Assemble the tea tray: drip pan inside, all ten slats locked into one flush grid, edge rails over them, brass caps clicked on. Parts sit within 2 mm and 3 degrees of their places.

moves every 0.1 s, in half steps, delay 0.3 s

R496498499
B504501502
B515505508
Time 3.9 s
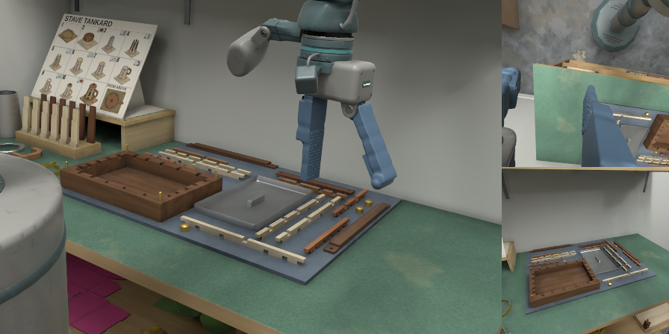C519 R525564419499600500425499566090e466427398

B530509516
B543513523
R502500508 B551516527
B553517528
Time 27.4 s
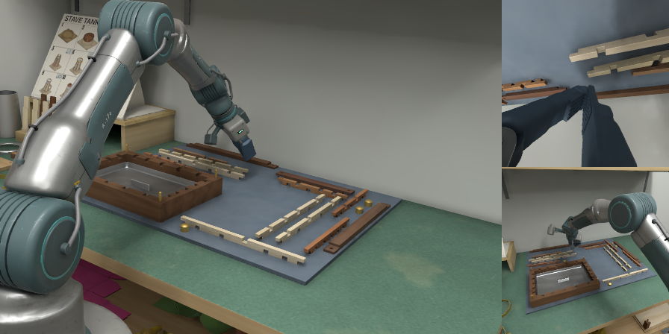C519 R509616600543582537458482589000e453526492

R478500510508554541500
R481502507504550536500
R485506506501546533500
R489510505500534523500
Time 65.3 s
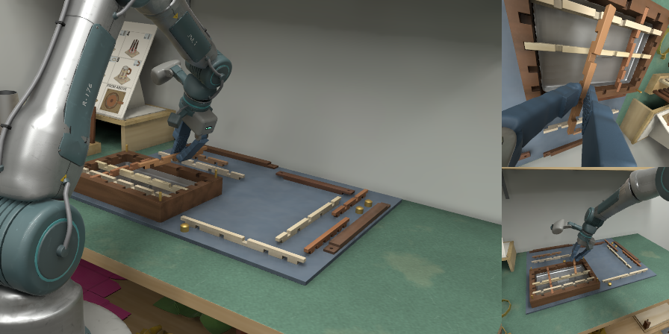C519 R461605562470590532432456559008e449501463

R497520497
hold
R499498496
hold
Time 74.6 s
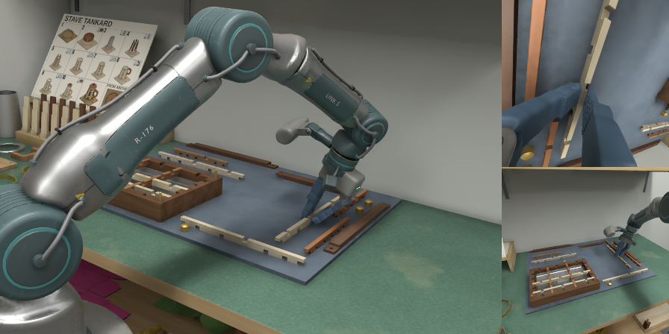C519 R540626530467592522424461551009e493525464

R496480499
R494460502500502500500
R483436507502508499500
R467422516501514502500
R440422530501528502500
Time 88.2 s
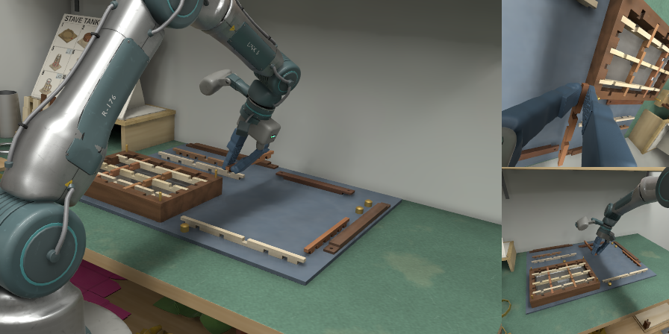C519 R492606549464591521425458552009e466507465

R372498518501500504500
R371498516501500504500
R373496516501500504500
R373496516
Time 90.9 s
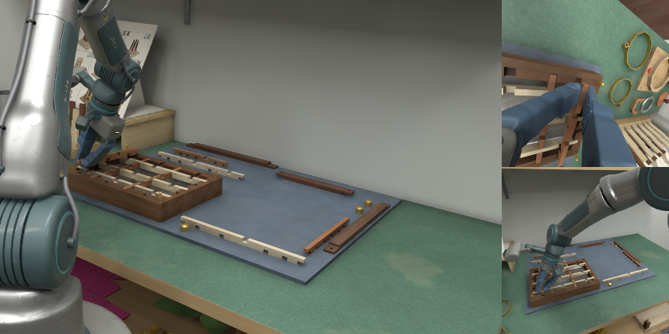C519 R408611560462590518426458553009e430501468

R501504498
R499506498
R501506498
R501506496
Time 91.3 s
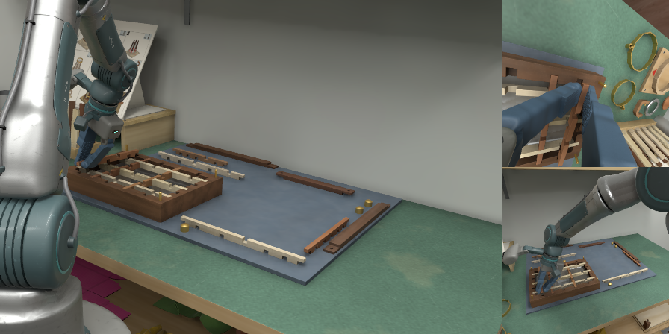C519 R408612560464592517425461553009e430502469

R501504498
R502502499
R502502501
hold
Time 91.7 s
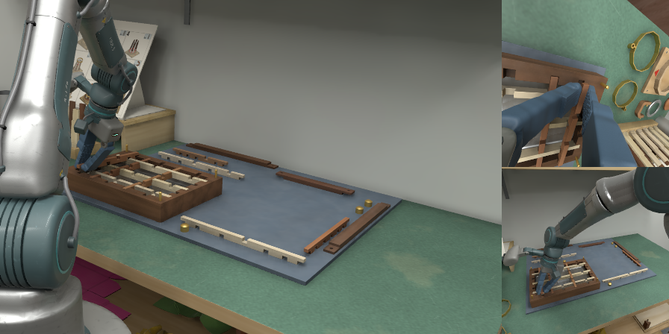C519 R408614560464592517425461553009e430502469

hold
R499498498
hold
hold
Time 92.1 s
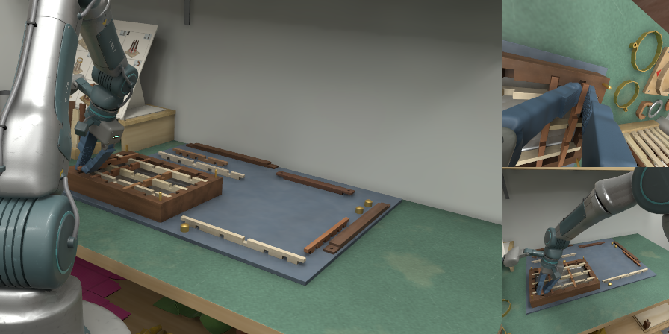C519 R408615561464592517425461553009e430503470

R501496498500500500510
R501496498500500500505
hold
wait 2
R497498497
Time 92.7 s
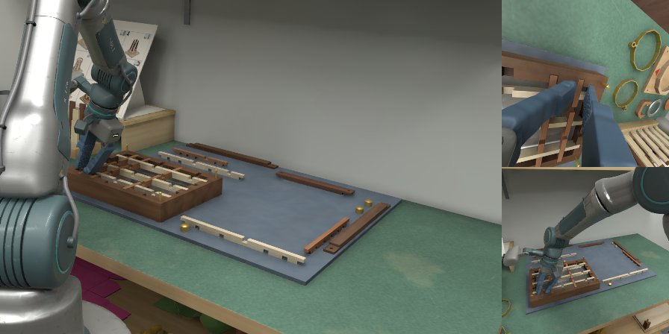C519 R408614561464592517425461553017e430503470

hold
R498498499
hold
hold
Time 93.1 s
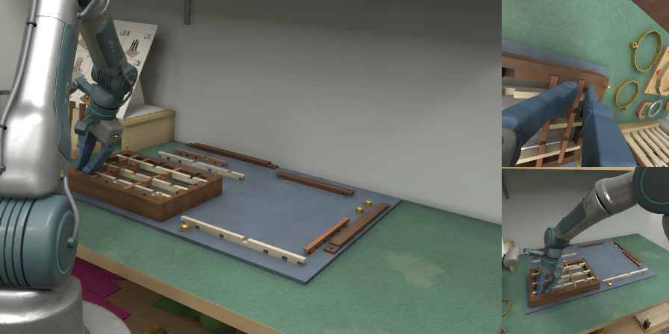C519 R408615561464592517425461553014e430503470

hold
R501484498
R508470500498504501500
R536460510493518498500
R567464522489532497500
R592476532486544496500
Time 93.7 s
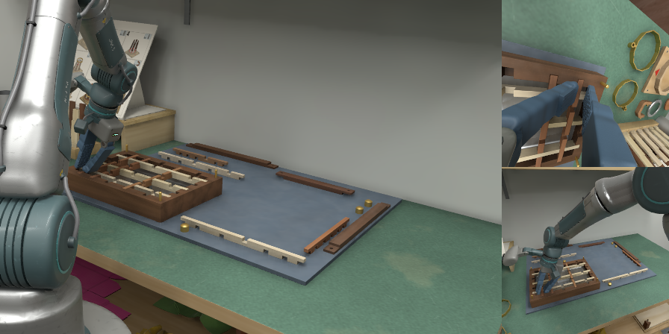C519 R408613561464592517425461553014e429503470

R606490536484550494500
R612498536483554492500
R613500538485554492500
R604500535487552491500
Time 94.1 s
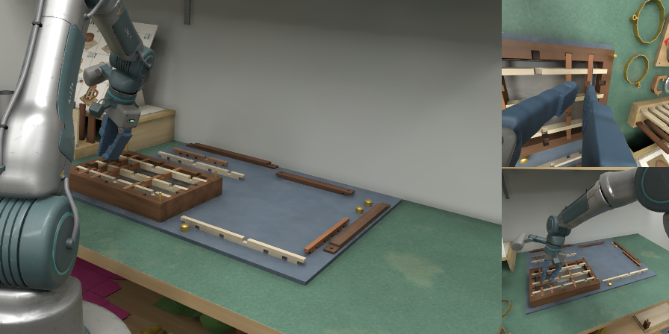C519 R423608566471594517440468574014e433503470

R590502530491544492500
R562510520494532493500
R536516510499518496500
R515512502499508498500
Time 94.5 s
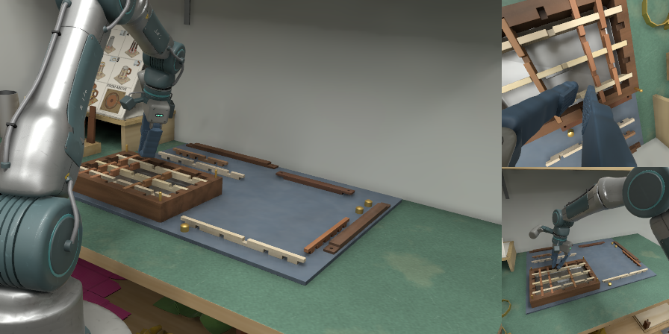C519 R445608574481597514471480594014e440509477

hold
hold
hold
B500504500
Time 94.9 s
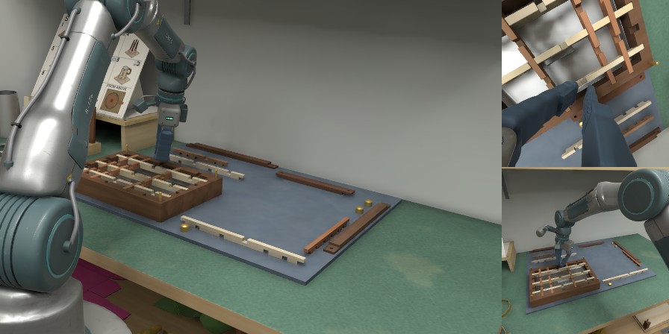C519 R452611577485598514483483597014e443512481

B502517500
B503533500
R495500504 B504544500
B504547500
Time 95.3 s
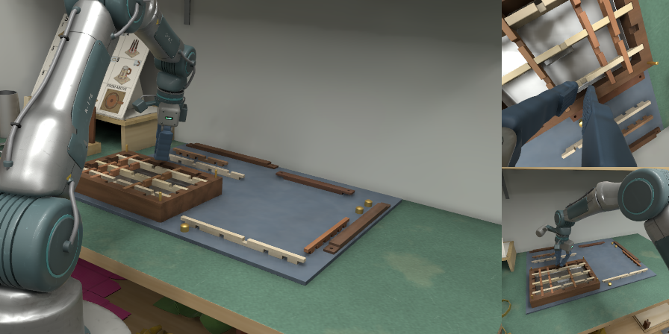C519 R452611577485598515482483597014e442512481

B503542500
B502529500
hold
hold
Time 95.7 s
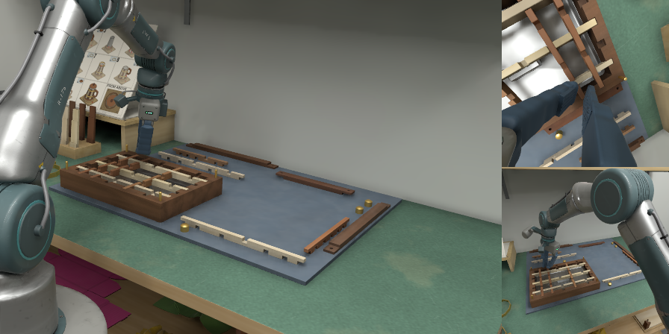C519 R437611589485598514482483597014e430512491

hold
hold
hold
hold
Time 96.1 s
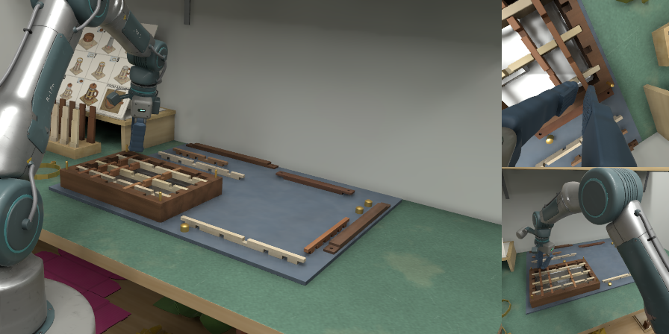C519 R434611591485598515482483597014e424512495

hold
R511488501500504500500
R524480505498512499500
R550480515497526497500
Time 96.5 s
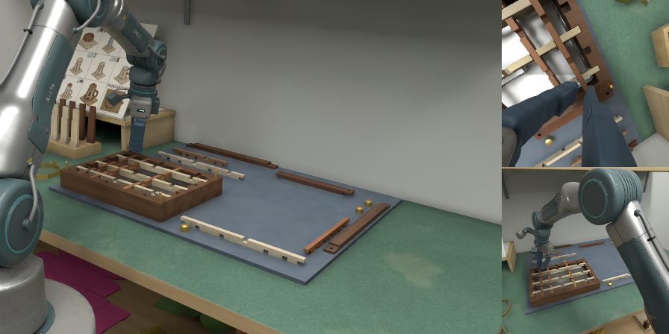C519 R433611592485598514482483597014e424512496

R573490523494538495500
R596496531494548493500
R608498535495554491500
R612502536497556490500
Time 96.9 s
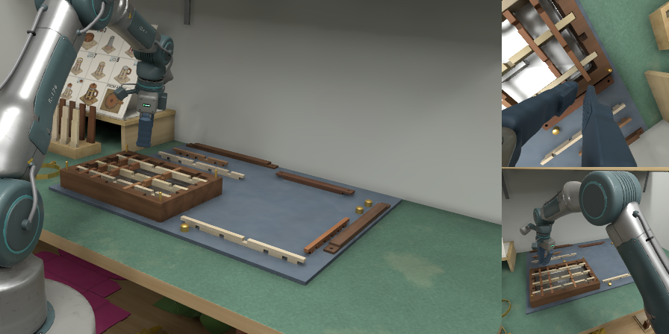C519 R441608594488598514495485599014e426513497

R610508535499556490500
R599524532500550492500
R581538527502540491500
R553544516502526493500
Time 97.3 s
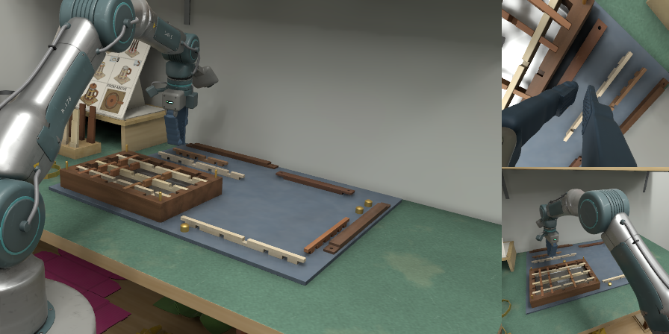C519 R463609602499599512532489594014e433523504

R524538505501512496500
R506520500501504498500
hold
hold
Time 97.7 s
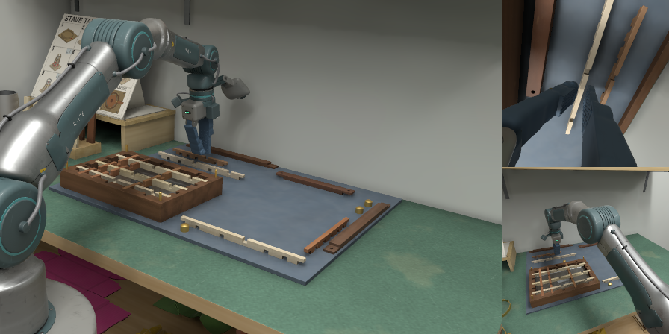C519 R478617607506599511555487583014e440536511

hold
hold
R501504498
R502512499
R502518499
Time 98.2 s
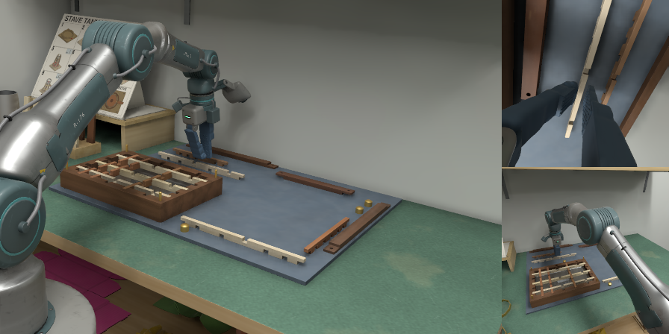C519 R478619607507599512555486582014e440537512

R502518499
R501518498
R499518498
R499514498
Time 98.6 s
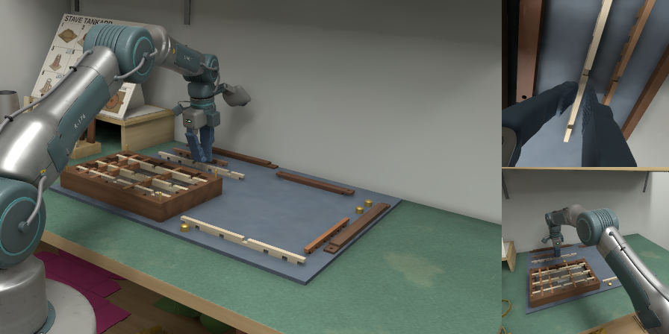C519 R478622608507599512555486582014e440538513

R499510498
R501506496
R499504496
R499502496
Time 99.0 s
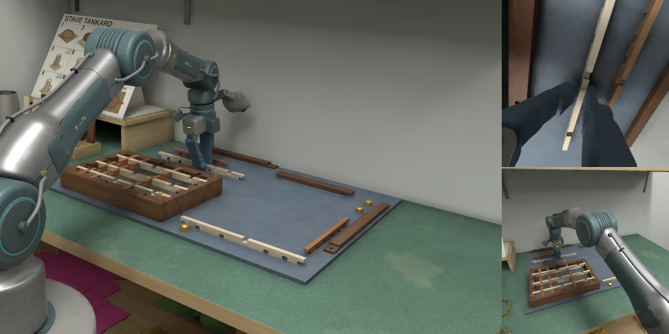C519 R478626608507599512555486582014e441540513

hold
hold
R501498498500498500486
hold
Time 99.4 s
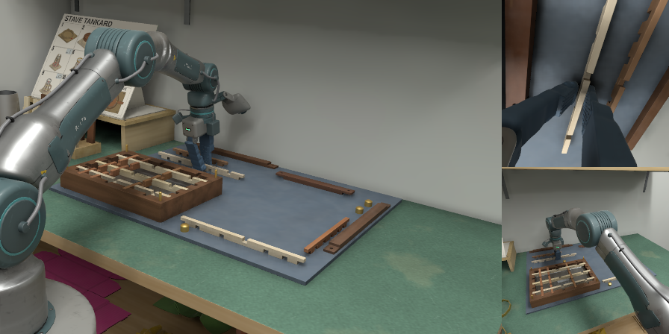C519 R478627608507599512555486582014e441540514

hold
hold
hold
R499498496
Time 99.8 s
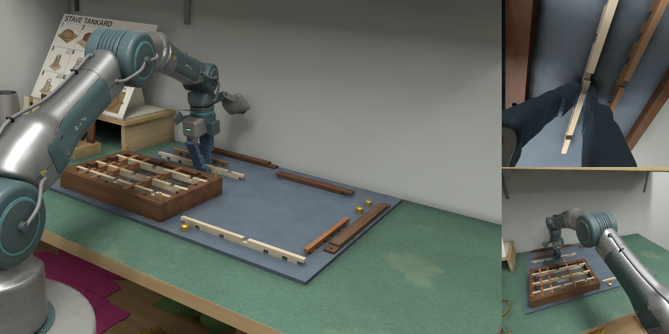C519 R478627608507599512555486583009e441540514

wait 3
R499482496
R498462494
R491432484
R482416468501500498500
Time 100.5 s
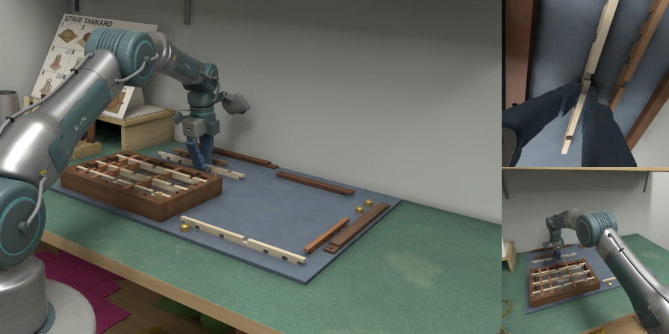C519 R478627608507599512555486583009e441540514

R463416438
R448430413501500498500
R437454397501500498500
R434474392499500498500
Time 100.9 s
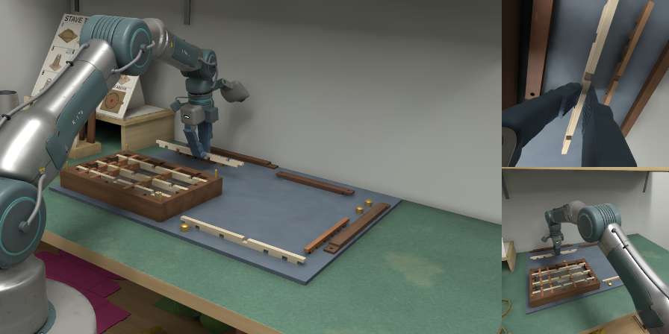C519 R476616605507599512555486583009e439532509

R432488388499500498500
R431494389499500498500
R432496386499500498500
R433500390499500498500
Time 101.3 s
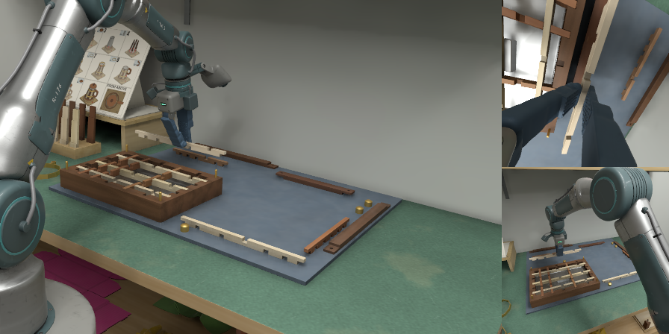C519 R464606585510598514554483582009e430509491

R440510401499500498500
R447524417
R469534449
R488536479498500501500
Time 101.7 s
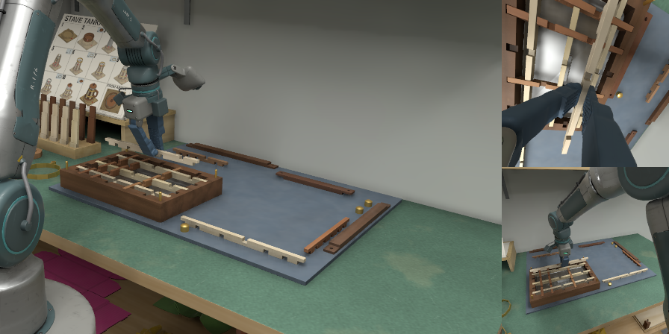C519 R450605562513598516554480582009e421496471

R499522496
R499506498
hold
hold
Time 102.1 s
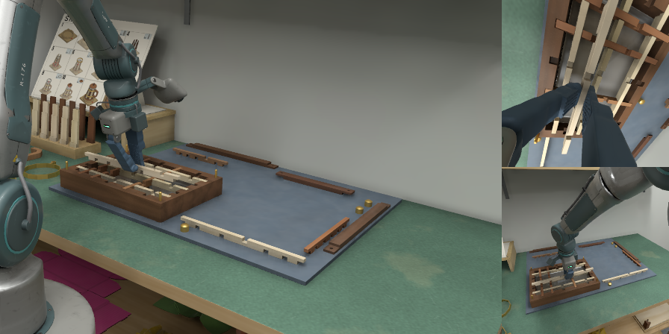C519 R442612551513598515554480582009e418493465

hold
hold
R501502498
R499504498
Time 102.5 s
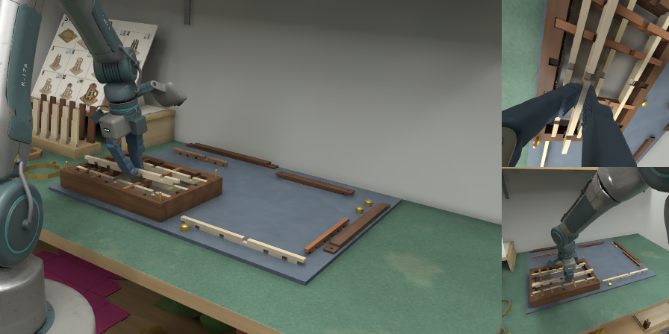C519 R442613551513598515554480582009e418493466

R499504498
hold
R501502498
R501504498
R499506498
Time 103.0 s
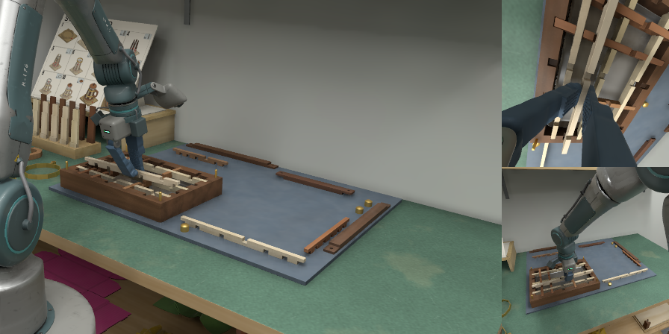C519 R442614551513598515554480582009e418493466

R499506498
R499506498
R499506498
R498504499
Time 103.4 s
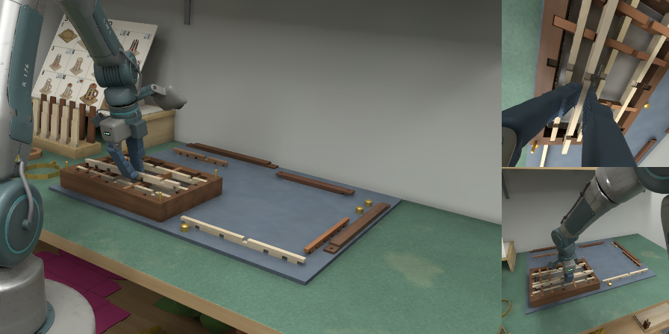C519 R442615551513598515554480582009e418494467

R498502501
R499502498
hold
hold
